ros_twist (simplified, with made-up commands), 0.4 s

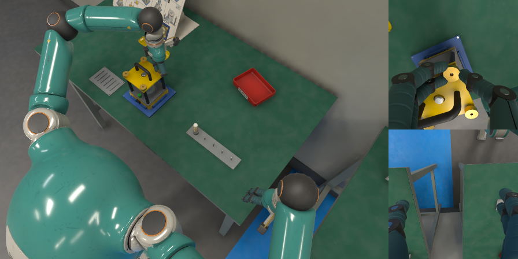R 322 -427 203, 1 1 -100, 0 100 1, 126, tips 0 -75 146, 12 74 147, -12 74 147. L 510 161 152, 0 0 -100, -45 -89 0, 14, tips 0 16 144, 12 -16 146, -12 -15 146. Base. Camera 98 -376 968, 33 31 -89, 65 -76 -2

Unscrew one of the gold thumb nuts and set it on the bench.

right_twist: {linear: {x: 0.000, y: 0.000, z: 0.000}, angular: {x: 0.00, y: 0.00, z: 0.00}}
right_gripper: {position: 0.126}
right_thumb: {thumb_x: 0.000, thumb_y: 0.000, thumb_z: 0.000}
right_index: {index_x: 0.000, index_y: 0.000, index_z: 0.000}
right_middle: {middle_x: 0.000, middle_y: 0.000, middle_z: 0.000}
left_twist: {linear: {x: 0.004, y: -0.002, z: -0.002}, angular: {x: 0.00, y: 0.00, z: 2.04}}
left_gripper: {position: 0.000}
left_thumb: {thumb_x: 0.000, thumb_y: 0.015, thumb_z: 0.010}
left_index: {index_x: 0.000, index_y: -0.010, index_z: 0.003}
left_middle: {middle_x: 0.000, middle_y: -0.012, middle_z: 0.005}
cmd_vel: {linear: {x: 0.000, y: 0.000}, angular: {z: 0.000}}
